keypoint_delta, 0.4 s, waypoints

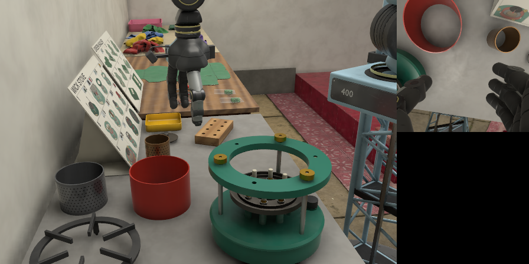R -30 323 923, -1 100 2, -27 -2 96, 98, tips 0 -66 176, 30 58 178, 0 56 178, -30 56 179. Base. Camera 540, -1 39 92, 100 3 0

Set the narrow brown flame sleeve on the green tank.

R429522573499499505500502488t500504500i500495500m500498500r500499499
